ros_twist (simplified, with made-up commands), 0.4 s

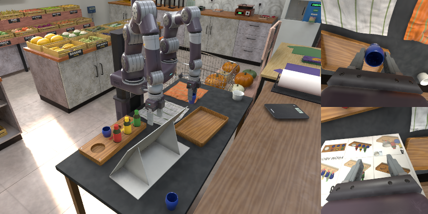R 289 -310 211, 1 -1 -100, 1 100 -1, 69. L 295 111 145, 0 2 -100, 0 100 2, 53. Base. Camera 780 -1031 836, -45 71 -54, 84 55 2

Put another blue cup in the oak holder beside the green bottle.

right_twist: {linear: {x: 0.001, y: 0.002, z: 0.000}, angular: {x: 0.00, y: 0.00, z: 0.00}}
right_gripper: {position: 0.069}
left_twist: {linear: {x: -0.009, y: -0.038, z: 0.006}, angular: {x: 0.00, y: 0.00, z: 0.00}}
left_gripper: {position: 0.043}
cmd_vel: {linear: {x: 0.000, y: 0.000}, angular: {z: 0.000}}
